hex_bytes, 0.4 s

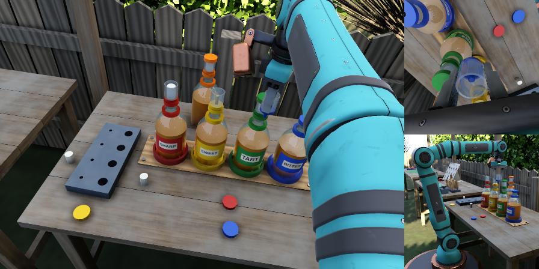R 201 380 524, -1 100 0, -46 0 -89, 37. Camera 691, 6 69 72, 100 -9 0

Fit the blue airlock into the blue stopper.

B2C508882800800800C11
